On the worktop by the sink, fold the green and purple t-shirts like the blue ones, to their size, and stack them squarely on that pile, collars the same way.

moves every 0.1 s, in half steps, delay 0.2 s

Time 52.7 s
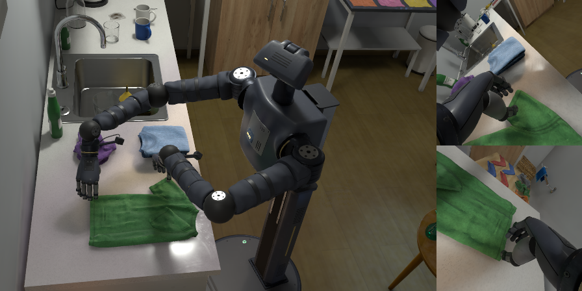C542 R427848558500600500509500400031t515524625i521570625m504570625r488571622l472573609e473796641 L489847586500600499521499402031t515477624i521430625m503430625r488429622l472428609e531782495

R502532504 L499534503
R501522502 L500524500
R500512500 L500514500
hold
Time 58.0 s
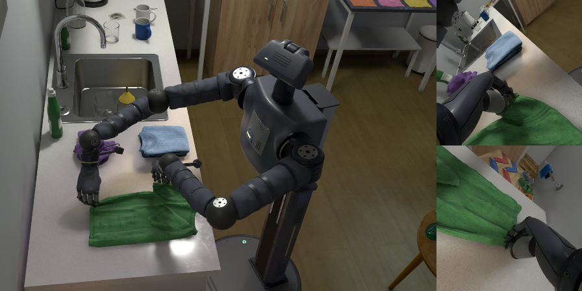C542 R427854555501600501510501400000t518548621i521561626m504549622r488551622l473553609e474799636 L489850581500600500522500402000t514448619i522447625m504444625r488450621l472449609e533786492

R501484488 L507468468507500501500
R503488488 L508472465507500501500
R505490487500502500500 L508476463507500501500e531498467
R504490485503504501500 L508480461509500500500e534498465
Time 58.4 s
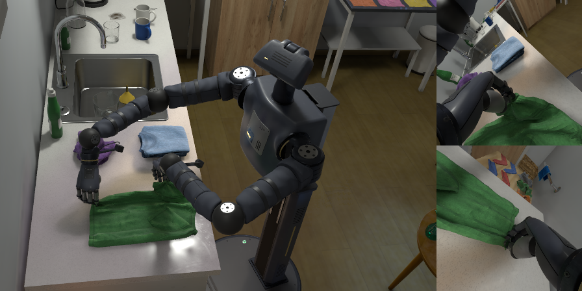C542 R428850553501600501510501400000t518548621i521561626m504549622r488551622l473553609e474797635 L490842575499600504522504402000t514448619i522447625m504444625r488450621l472449609e537784486

R503492483504504500500 L508482458510500502500
R502492481504504500500 L509486454511500504500
R504494480507506501500 L509490454512500503500
R505498482507506501500 L509496454512500501500
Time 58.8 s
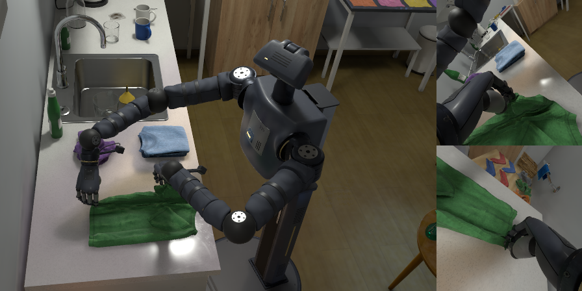C542 R428848550501600503507503400000t518548621i521561626m504549622r488551622l473553609e473796633 L491839568498600510522510403000t514448619i522447625m504444625r488450621l472449609e545784479

R505500482505504502500 L509502454512500501500
R503504483505502502500 L509508454512500503500
R503506483504502500500 L509514455514500502500
R505508482506504499500 L509518455514500502500e543528483
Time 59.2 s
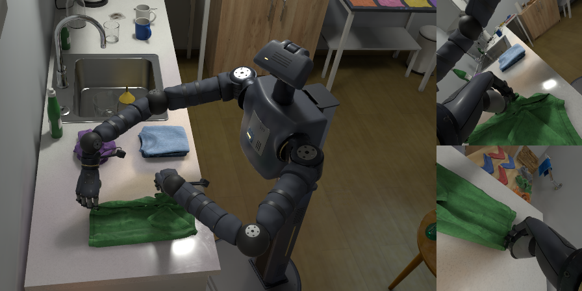C542 R429848546500600508504508400000t518548621i521561626m504549622r488551622l473553609e474794628 L494838557496598520521520404000t514448619i522447625m504444625r488450621l472449609e555789472

R504510485506504499500 L508522456515500504500e540526487
R504510485505502502500 L507524459515500504500
R503512488505502502500 L507526463512500503500
R501514488504504500500 L507528468512500503500
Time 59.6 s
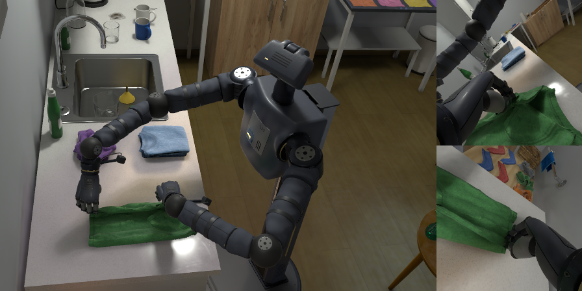C542 R430850542501599512501512401000t518548621i521561626m504549622r488551622l473553609e475794623 L495841548493595531521531407000t514448619i522447625m504444625r488450621l472449609e565795468

R502516490506504499500 L507532468512500503500
R502516490 L506534471512500503500
R501514493504502500500 L504532476510500502500
R500512496 L503528483508500503500
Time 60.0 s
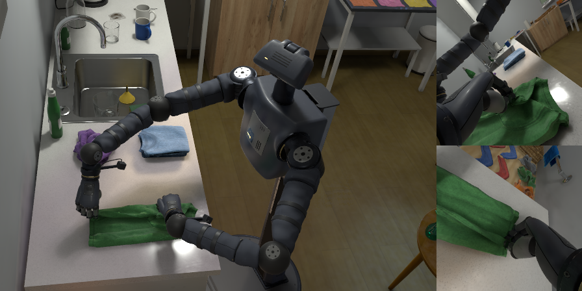C542 R430853540501599516499516401000t518548621i521561626m504549622r488551622l473553609e476794617 L497848541491591540520540411000t514448619i522447625m504444625r488450621l472449609e572801467

R501510497503502501500 L504522489507500501500
R501508497 L501516493504500500500
Lt506473482
hold
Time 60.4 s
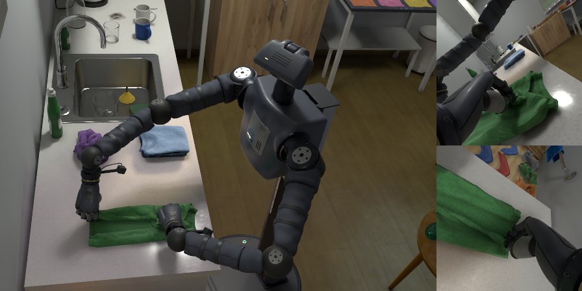C542 R430855539501598518498518402000t518548621i521561626m504549622r488551622l473553609e478794614 L497853538490589545519546414000t514448619i522447625m504444625r488450621l472449609e575806468

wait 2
L502500499t506474483
Rt502525485i499475490m500497499r500501500l500501500 Lt505480488i498518491m500511495r500499500l500498500
R501500497500502500500t499507496i499486495m500503501r500505500l499505500 L501500497t503497499i499507497m500505498r500495500l500495500
Rt497489503i501496499m500509503r500508500l500506500 L501500497t501515505i500497500m500498500r500491500l500490500
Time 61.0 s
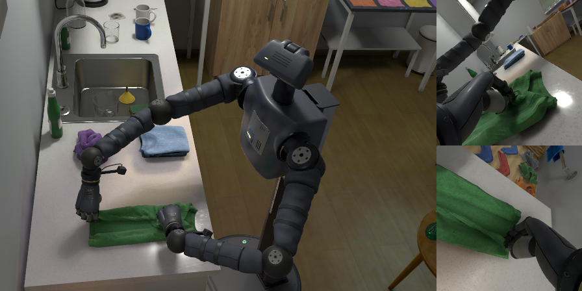C542 R430855539501598518498518402000t518548621i521561626m504549622r488551622l473553609e478794614 L497853538490589545519546414000t514447619i522447625m504444625r488450621l472449609e575807468

R502498495498500501500t497483503i503500499m500513503r500508499l500508500 L502500495t502520505i501494500m501495500r500491500l500492500
R502498495t495483504i502499499m500512504r500506500l500506500 L502500495t502520505i499496500m501496500r500495500
R500500496t498485502i501505500m500512502r500507500l500508500 L500498496t501513502i500493500m500494500r500494500l500494500
R500500496t499494500m500505500 L501498497t500506501
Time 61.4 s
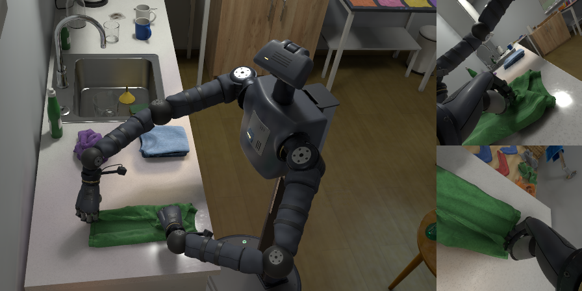C542 R430855538501598518497518402003t517540623i520559625m504557624r488558622l473559609e478794613 L497854537490589545519546414000t514458623i521443625m504442625r488442621l472440609e576807468

R502498495t500496499i500506500m500505499r500506500l500506500 L500498496501500502500t500504500i500495500m500496500r500495500l500495500
Rt501499500 L501498497i500497501m500497500r500496500l500496500
R501498497t500498500i500503500m500502500r500503500l500503500 L501498497r500498500
Li500499500
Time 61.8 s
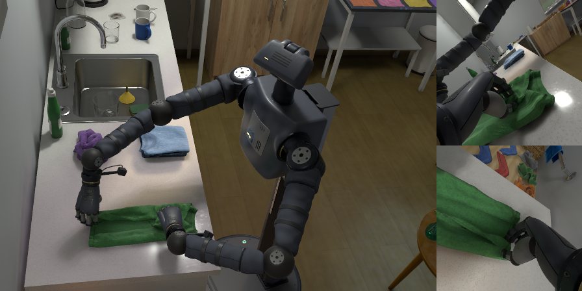C542 R431855537501598518497518402023t515528624i521565625m504566625r488565622l472567609e478794613 L498853536490588546519547414019t515470625i521436625m504436625r488436621l472434609e576807468

Rt500499500
hold
hold
R502500495l500501500 L501498493t500501500r500499500e498492496
R503498488i500501500m500501500r500501500 L504496485499502498500t500502500i500499500m500499500l500499500
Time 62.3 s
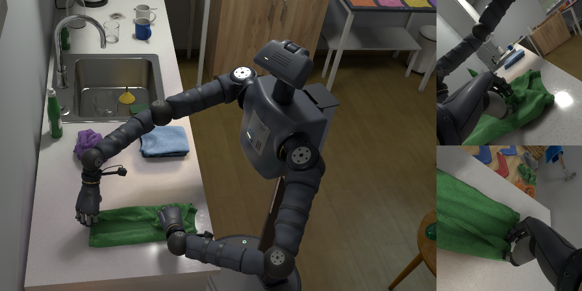C542 R431855537500598518497518402027t515526624i521567625m504568625r488568622l472570609e479794612 L498853535489588546519547414022t515472624i521435625m504434625r488434621l472432609e577807468

R504496480l500501500 L504492476
R504492476t500499500i500502500m500501500r500502500l500501500 L506488471495500498500t500502500i500497500m500497500r500498500l500498500
R505484478497502499500r500501500l500501500 L506480466490496498500i500498500m500498500
R504474480496504500500t500498500m500501500r500501500l500501500 L507472468485494496500t500502500i500497500m500497500r500497500l500497500
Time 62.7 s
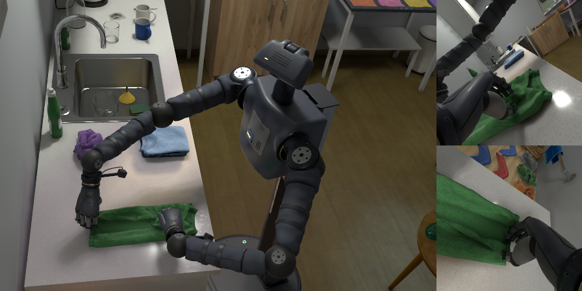C542 R431855534501598517497518402029t515525624i521568625m504569625r488569622l472571609e480793609 L498852532491589545519546413025t515473624i521434625m504434625r488433621l472431609e577805467

R502464486491508500500l500501500 L506464471479488493500t500502500
R502456490487510502500 L502458477474482493500
R501454497487510502500e476488547 L500456487477480494500
R501456502489510501500e480482545 L498458496479480493500
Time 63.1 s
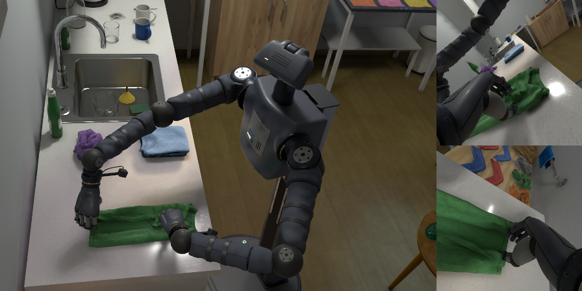C542 R432848529501599513493513401031t515524624i521570625m504570625r488570622l472572609e480791607 L499846524491594532526534410030t515476624i521430625m504430625r488430621l472428609e580799464

R501458506491510500500e482484540 L494460501480482492500
R502458513494508501500 L489460501483484493500e485456496
R500458518494508501500 L489462501486484494500
R500458522494510501500 L487462502486484494500
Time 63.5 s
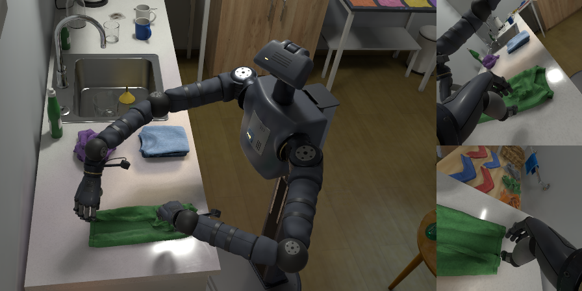C542 R432839530501600505486505401032t515524624i521570625m504570625r488570622l472572609e476789617 L498837522493598516540518410031t515476624i521430625m504430625r488430621l472428609e581789461

R502458528496510500500 L487462502488486493500
R501458530496508500500 L485464501488486493500
R500464531497508499500 L487468500490488494500
R500470531498506501500 L488474499493490495500
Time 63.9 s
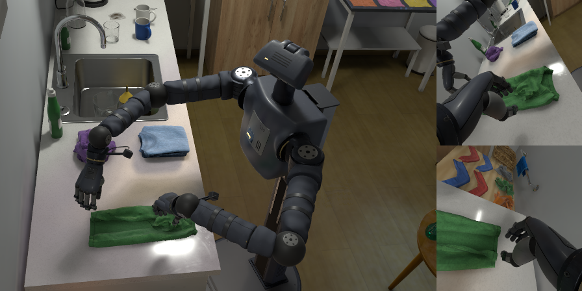C542 R432830535500600501479501402032t515524624i521570625m504570625r488570622l472572609e472786627 L496829522497600506551507414031t515476624i521430625m504430625r488430621l472428609e578782461

R501476524500504500500 L490480498496492497500
R500482518500504500500 L493486499497496499500
R502492508 L496492500497498499500
R502498504
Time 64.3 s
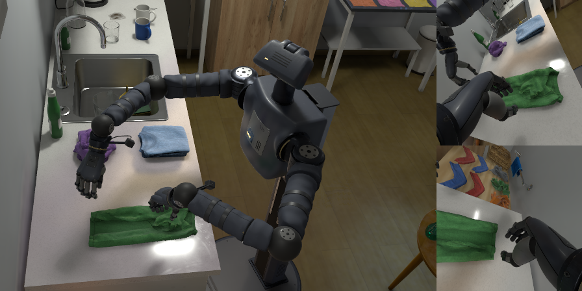C542 R432824541500600500475500403032t515524624i521570625m504570625r488570622l472572609e471783635 L494824522500600501557501418031t515476624i521430625m504430625r488430621l472428609e574778462

hold
hold
R499500503500502500500 L489500492500498500500
R497500504500506500500i500501500m500501500r500501500l500501500 L475500485500494500500t500501500m500499500r500499500
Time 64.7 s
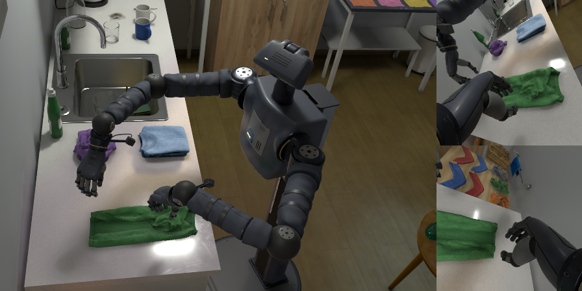C542 R432823541500600500474500403032t515524624i521570625m504570625r488570622l472572609e471783637 L493823522500600500557500418031t515476624i521430625m504430625r488430621l472428609e573777462

R496502506500510500500 L460502482500490500500
R497504508500512500500 L449504478500486500500i500499500l500499500
R498506510500516500500 L437506475500482500500e466494512
R497508508500520500500t500499500m500501500l500501500e499496512 L430510476500480500500t500501500i500499500
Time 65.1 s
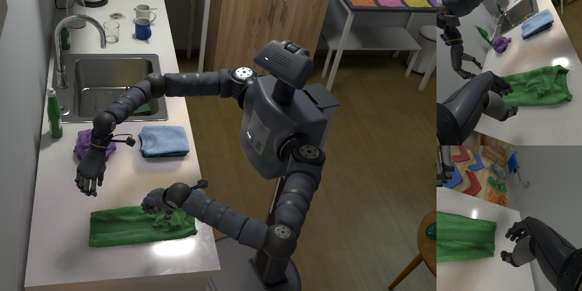C542 R432823542500600500469500405032t515523624i521570625m504571625r488571622l472573609e471783637 L487823518500600500562500421032t515477624i521430625m504429625r487429621l472428609e571777463

R497512508500522500500 L427512478501478502500
R496514506500522500500 L428514480501478502500
R498520505500522500500 L430518483498478501500
R499518503500522500500i500501500r500501500 L430518485498478501500m500499500r500499500l500499500
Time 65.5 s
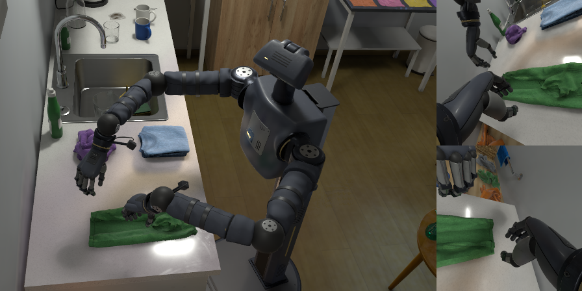C542 R431826544500600500455500411033t514523624i521571625m504571625r488571622l472574609e470782640 L472826513501600501573500432033t515477624i521429625m504429625r487429621l472427609e563776466

R499520503500522500500 L434520488501478502500
R498522501500522500500 L435522490501476502500
R499528498500524500500 L431528496498474501500
R502534495500528500500 L428536504498472501500
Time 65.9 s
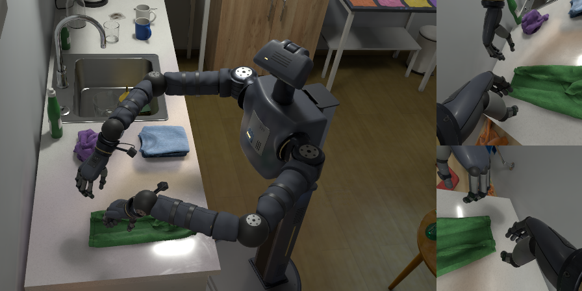C542 R431830545500600500441500419034t514523624i521571625m504572625r488572622l472574609e471783641 L457830510500600501583500445034t515477624i521429625m504428625r487428621l472426609e553778472

R501542493500528500500 L430544512498472501500
R501548493500526500500 L436550515498474501500
R502556495502518499500e505518482 L453554514499482503500e464518540
R501558493500510500500 L473560509501490502500
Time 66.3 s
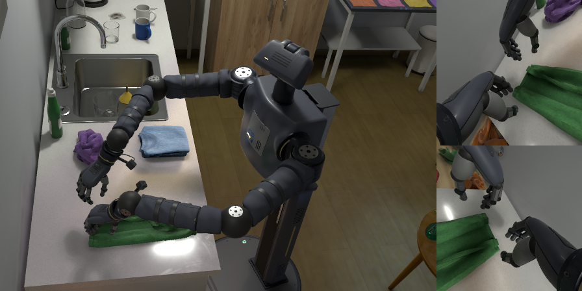C542 R431838543500600499426500433034t514523624i521571625m504572625r488572622l472574609e471786639 L442838511501600500593499463034t515477624i521429625m504428625r487428621l472426609e542781481

R504558494 L487558504
R505554496 L495554503498498501500
R501544497 L496544502
R499532498 L499534503500500500500
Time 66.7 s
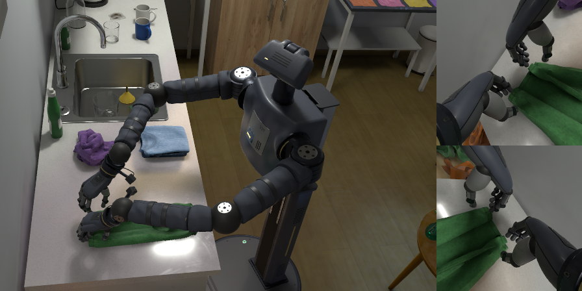C542 R431850542501600500422500438034t514523624i521572625m504572625r488572622l472574609e472792636 L436850513500600501595500469034t515477624i521429625m504428625r487428621l472426609e536787489

R500518500 L500516500
L502504499
hold
Ri499500500 Li500499500
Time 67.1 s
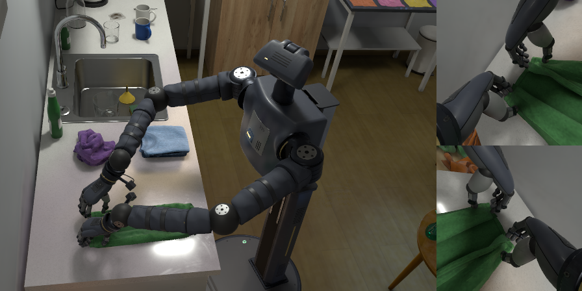C542 R431856542501600499422500438034t514523624i521571625m504572625r488572622l472574609e473796634 L436856513500600501595500469034t515477624i521429625m504428625r487428621l472426609e535791491

hold
R500500500
hold
R500502500 L500502500
R500504500 L500504500
R500508500
R500510500 L500506500i499500501
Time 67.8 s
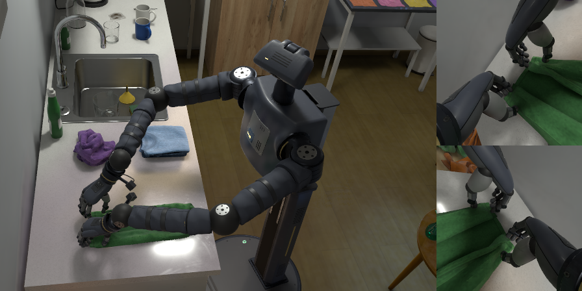C542 R431856542500600499422500438034t514523624i521571625m504572625r488572622l472574609e473796634 L436856513500600500595500469034t515477624i521428625m504428625r487428621l472426609e535791491

hold
R501510502i501501501 L500506500
L499508498
Li500499500
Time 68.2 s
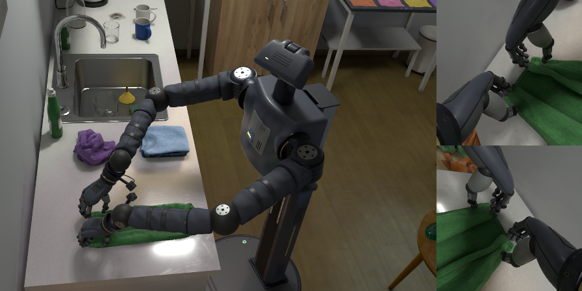C542 R431857542500600499422499438034t515523624i520571625m504572625r488572622l472574609e473796634 L436856513500600501595501469034t515477624i521429626m504428625r487428621l472426609e535791491

hold
R500512500 L499510498
Rt501504500i500497500m500499500r500493500l500494500 Lt500496500i500503500m500501500r500507500l501507500
R503512501t501513497i500492498m500497499 L502510499t501489498i500507499m500503500
Rt503526492i499485496m500493498 Lt502477493i500514496m500506498r500506500
R503510501t504536484i499479493m500489497r500497500l500497500 L504510498t504466486i500520493m500510497r500504500l500503500
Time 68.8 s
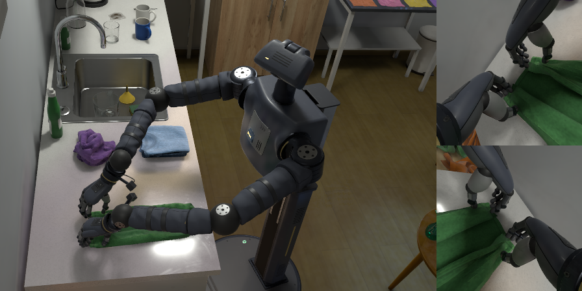C542 R431857542500600499422499438033t515523624i521571626m504571625r488571622l472572609e473796634 L436857513499600501595501469032t515477624i520430626m504429625r487429621l472428610e535792491

R504510503t504531485i499481494m500489497r500498500l500497500 L504508498t504468484i500520493m500510497r500503500l500503500
Rt503520490m500492498r500496500l500496500 L504506498t502481491i499513496m500507498r500503500l500503500
R504508503t503521489i500482494m501493499r500496500l501496500 L504506500t503479489i499517494m500506498r500504500l500504500
Rt502518491i500483494r500495500l501495500 L504508500t502486493i499517494m500504500r500504500l500504500
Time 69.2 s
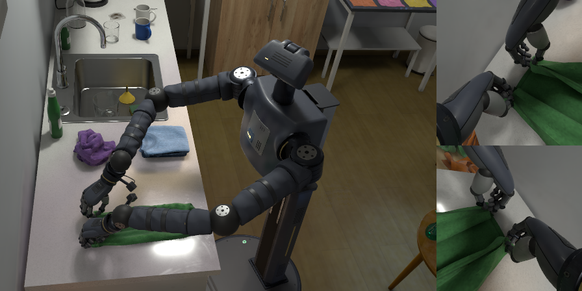C542 R432857542500600499422499438000t517546618i521560623m504561622r488564622l472566609e473796634 L436857513499600501595501469000t517454618i521441623m504439622r487437622l473434609e535792491

R503510501i499482494m500494499r500495500l500495500 Lt502488495i499516495m500504501r500505500l500505500
R504510500t501515493i498484495m500496499r500496500l500496500 L504510498t502492496i498513496m500502501r500504500l500504500
R505510502t502518491i498482494m500496499r500497500l500497500 Lt502489495i498514495m500503500r500504500l500504500
R505512502t502517492r500498500l500498500 L505510496t502493497i499512496m500501500r500504500l500504500
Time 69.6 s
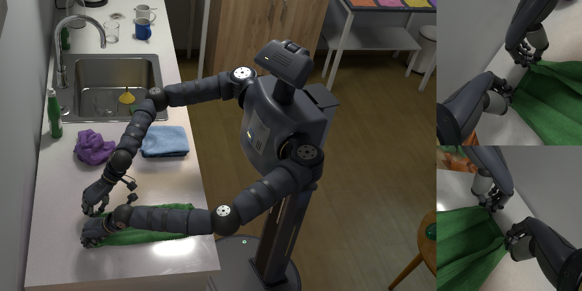C542 R432857542500600499422499438000t517547619i522560624m504557623r488559622l473561609e473796635 L437857514499600501595501469000t516449617i522443624m504445622r487441622l473439610e536792490

Rt504524486i498477491m500494498r500498500l500498500 Lt503488494i499516494m501503499
R503512501m500494498r500498500l500498500 L505510497
R504512503t505527483i500475489m500493497r500498500l500498500 Lt505479488i499521491m501506498r500501500
Rt507529482i503474489m501493497r500498500l500498500 Lt505477486i499522490m500507497l500501500
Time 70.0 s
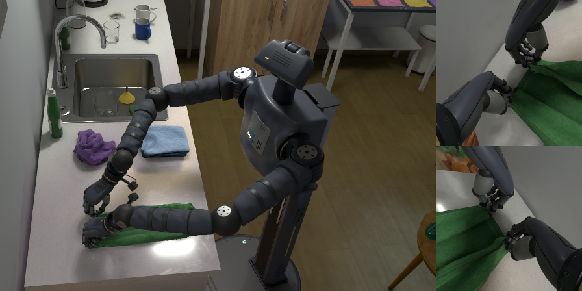C542 R433857542500600498422499438000t515548620i520560625m504555623r488555622l472557609e473796635 L437857514499600501595501469000t515448618i521444624m504446623r487446622l472444610e536792490

Ri503473488m501493497 L503512496t506476485i499523489m500508497r500501500
Ri501472488r500498500l500499500 L503512496i499524489r500502500l500502500
Rt505528482i499472488l500499500 Lt506476484m501508496
R499502498500500500500m500496499l500499500 L499502498500500500500t500511506i500501500m500499502r500503500l500504500
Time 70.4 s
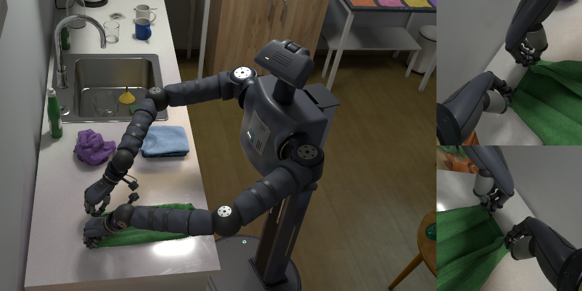C542 R433857542500600499422499438000t516549619i520561626m504550621r488553622l472555609e473796635 L438857514499600501595501469000t514447618i521444625m504446623r487447622l472445610e536791489

R497502499t506529481i499471487m500495498r500499500l500499500 Lt500509506i499504500m500501502r500505500l500505500
Rt505529481l500498500 L497504499m500502502
Rm501496498r500499500 Lt501504503i499506499m500504500
Rt505529481i497471487r500499500 Lt501502503i500507499m500505500
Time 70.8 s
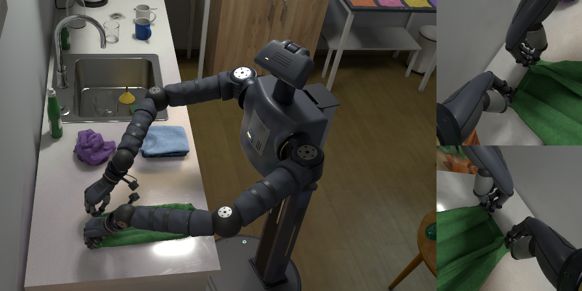C542 R433856542499600498422498438000t516549620i521560626m504549622r488551622l472554609e473796636 L438857514499600501595501469000t514451621i522445626m504446625r487451622l472449610e537791489

Lt501501502i500508498m500506499
Rt505529481 Lt501498500i499507498m500503499
Ri497470486m500496498r500499500 Lt503480491i497517493m501509495
R502500499l501499500 L500502500t505464480i496526488m502513493
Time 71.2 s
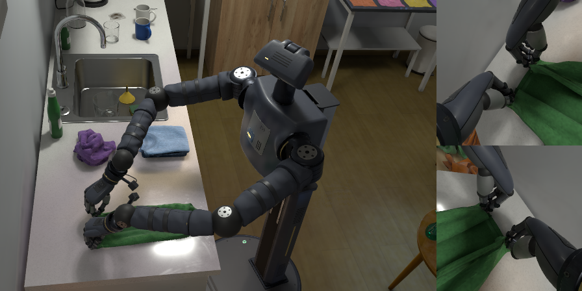C542 R433856542499600498422498438000t516550620i522560626m505548621r488550622l472552609e473796635 L438856514499600501595501469000t514453624i522446627m504450627r487453622l472452610e536791489

R502494499502500499500 L502496499499500498500t508458473i498531484m502516491
R504486498t505530480 L505486497
R508476498504500498500 L508476498499500498500m504514492
R512466501i497469486 L512466501499500498500i496527485m503515492
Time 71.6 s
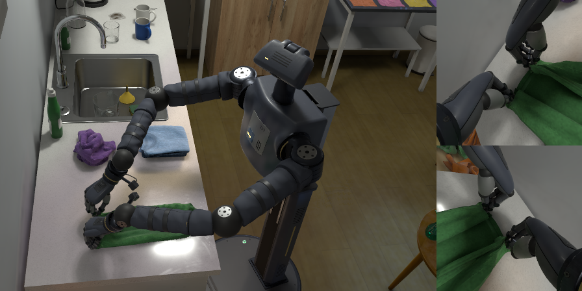C542 R433856542500600499422499438000t516550620i522560627m504547621r488549622l473551609e473796636 L438856514499600501595501469000t512449623i521448626m502451626r487454622l472452610e537791489

R514458502 L512460503t508463475
R515458504 L515458504
R515458504r500499500 L517458503i496526486
R514462502 L517462503
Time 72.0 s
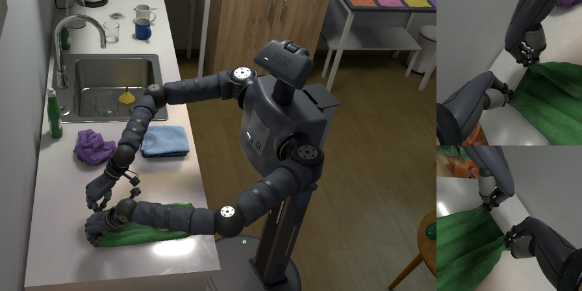C542 R435849542500600500422501438000t516550620i522560627m504547621r488549622l473551609e472793636 L440850514500600500595500469000t513447622i522450625m503451626r487453622l472452610e538787486

R516468501 L515468504
R514474502 L512476503t501511502i499500500m501498499r500496500l500496500e508478489
R510482502 L510482502i500499500
R505490502 L507490501t500511501
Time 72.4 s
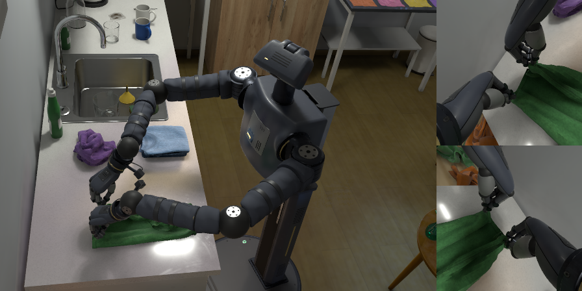C542 R438841543500600500422501438000t516550620i522560627m504547621r488549622l473551609e472790638 L443842514500600500595500470000t513446622i522449626m503452626r487453622l472452610e541783482

L503496501t500502499i500505498m500500499
Lt500497498i500507498m500501500
Lt499503500i500502499m500499500
Lt499504501
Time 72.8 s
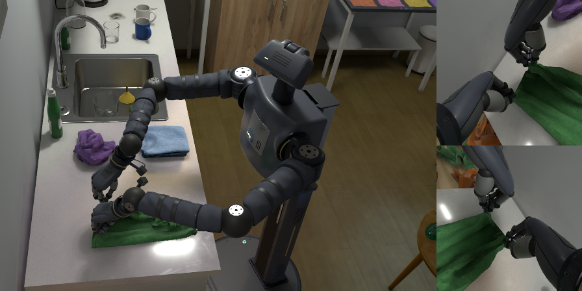C542 R440839543500600500422501438000t516550620i522560627m504547621r488548622l473551609e471788639 L445839514500600500595500469000t514451621i523448626m504451625r487450622l472448610e542780481

Lt498505501m500498501
Lt498503500i501500500m499498501
R500502500 Lt498505500i501497501m499497501r500499500l500499500
R496506500 L498502501t498508501i502494502m499495501r500497500l500497500
R493512499 L496506500500502500500t497515502i501491503m499489502r500492500l500495500
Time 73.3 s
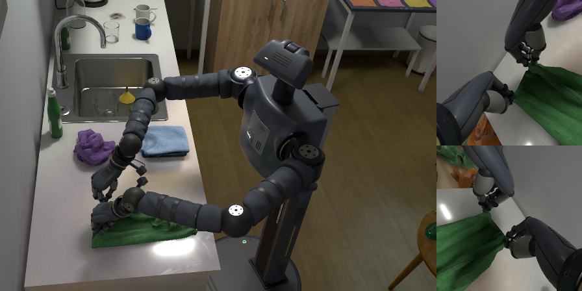C542 R440839543501600500422501438000t516550620i522560627m504547621r488548622l473551609e471789638 L445839514500600500595500469000t514452621i523450626m504452625r487450622l472448610e542780481

R491516500e500502496 L494508501t498511502m499493502r500495500l500495500
R488520499e500500496 L493510499498504501500t500512501i500489501m500490500r500491500l500492500
R486520498498502501500 L493510499t501504501i499496500m501496500r500496500l500495500
R486524498 L493512499500502500500t501509501i499492499m501491499r500491500l500490500
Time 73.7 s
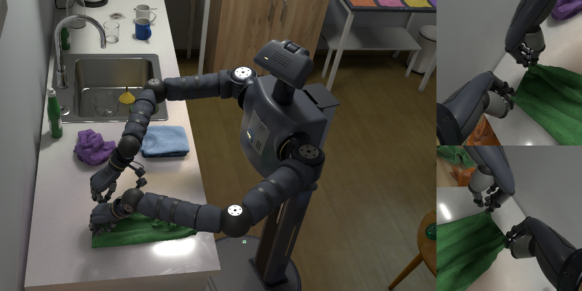C542 R439841543501600501422501438000t516550620i522560627m504547621r488548622l473551609e472789638 L444840514501600500595500469006t512464622i525442627m502443627r487443622l472443609e541781482

R486526498 L492514502t501502501i498499499m501498500r500497500l500496500
R488526499 L492516502500502500500t501509501i498491499m501491500r500490500l501491500
R488526499 L495516503t501502501i498498499m501498500r500498500l500497500
R489526501 L496516500t501509500i499491499m500491499r500491500l500490500
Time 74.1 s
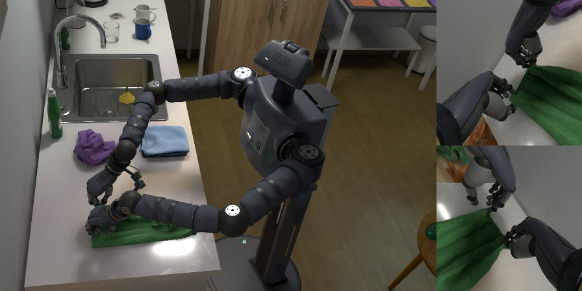C542 R436845543500600500421500439000t516550620i522560627m504547621r488548622l473551609e472791637 L443842514500600500594500467020t513471623i524435627m503436626r487436622l472434610e540783483

R489524501501500502500 L496518500t501501500i499499499m500499499r500499500l500498500
R493522499 L498518501t501508500i499492499m500491499r500491500l500491499
R493520499 L498516501t501502501i499498500m500497500r500497500l500498499
R495516498 L498512501t501510501i500490500m500490500r500490500l500490500
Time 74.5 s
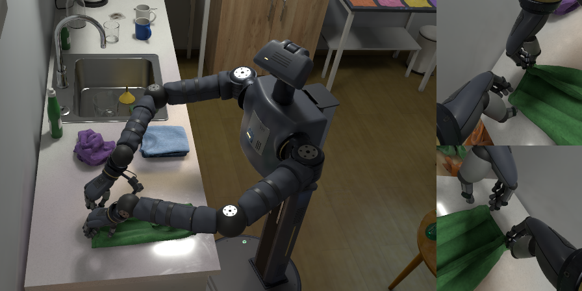C542 R433852542500600500421500438000t516550620i522560627m504547621r488548622l473551609e473794636 L441846515500600500594500466035t514478624i522428626m504428625r487428622l472426610e539785485

R497512499498500501500 L499508503i500492500m500492500r500492500
hold
R498502501500500500500 L500502500
hold
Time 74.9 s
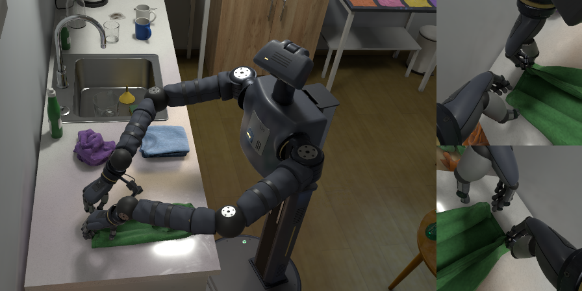C542 R432855542500600500421500438000t516550620i522560627m504547621r488548622l473551609e473796635 L441849515500600500594500466052t515487625i521419626m504419625r487419622l472416610e538787486

R500500500
hold
Rt505530481
R500498500t504523487i497474489m500499500r500502500l499502500
